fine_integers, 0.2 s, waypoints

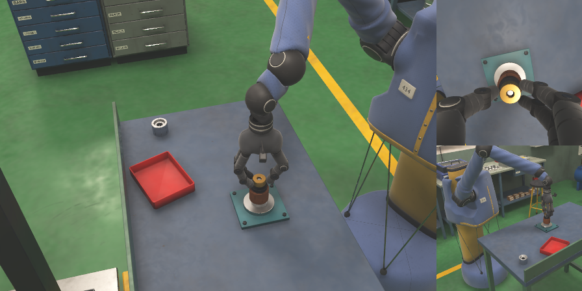R 791 -30 981, 0 0 -100, 79 -61 0, 33, tips 0 -29 176, 15 27 178, -15 27 178. Base. Camera 1358 667 1886, -40 -64 -66, -82 57 -5
79069,-2966,98102,-28184,-13854,19,3328,0,-2881,17622,1517,2680,17816,-1517,2714,17780,0,0,0

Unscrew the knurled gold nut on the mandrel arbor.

79249,-2891,98062,-30577,-7441,67,3708,0,-3032,17620,1517,2972,17830,-1517,2914,17720,-4,4,1
